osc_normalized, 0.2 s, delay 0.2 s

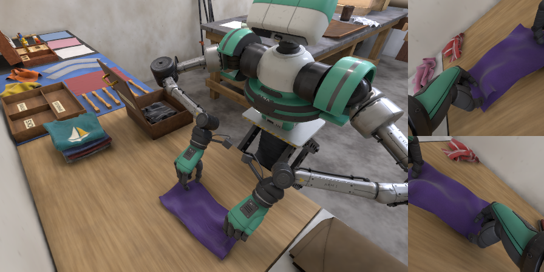R 444 -26 18, -1 8 -100, 100 6 0, 17, tips 15 24 124, 15 69 126, 7 44 74, -10 41 66, -22 39 59. L 452 182 18, -2 -9 -100, -100 10 1, 17, tips 15 -24 125, 15 -70 126, 6 -44 74, -10 -40 66, -21 -39 60. Base. Camera 749 384 641, -51 -59 -63, -75 66 0

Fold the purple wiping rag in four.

[-0.002, 0.003, -0.015, 0.000, 0.000, 0.000, 0.64, 0.000, 0.000, 0.000, 0.000, 0.000, 0.000, 0.000, 0.000, 0.000, 0.000, 0.000, 0.000, 0.000, 0.000, 0.000, 0.001, -0.001, -0.014, 0.000, 0.000, 0.000, 0.64, 0.000, 0.000, 0.000, 0.000, 0.000, 0.000, 0.000, 0.000, 0.000, 0.000, 0.000, 0.000, 0.000, 0.000, 0.000, 0.000, 0.000, 0.000]
